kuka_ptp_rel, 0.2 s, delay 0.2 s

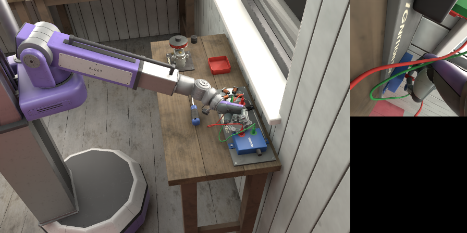R joints 25 69 114 -95 -38 27, 628 -437 50, -19 -94 -28, 98 -20 0, 0, tips 14 39 104, 19 56 105, 7 33 70, -8 29 63, -17 31 57. Torso joints 630. Camera 175 -1084 950, 21 66 -72, 93 -36 -6

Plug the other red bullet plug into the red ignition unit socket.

; hold
